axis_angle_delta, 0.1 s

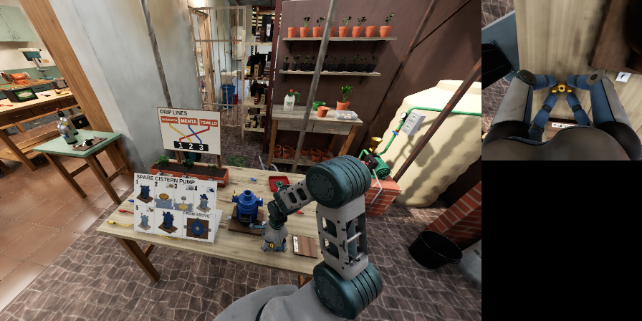R 340 -132 24, 0 0 -100, 40 -92 0, 34, tips 0 -27 157, 26 0 157, 0 26 158, -27 0 157. Base. Camera 23 134 779, 77 -27 -58, -33 -94 0

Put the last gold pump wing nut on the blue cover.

position: 0.0 0.0 -0.9; rotation: -0.05 -0.93 -0.37 0.1; gripper: 3.4; thumb: 0.0 -0.1 0.0; index: 0.0 0.0 0.0; middle: 0.0 0.0 0.0; ring: -0.1 0.0 0.0
base: 0.0 0.0 0.0
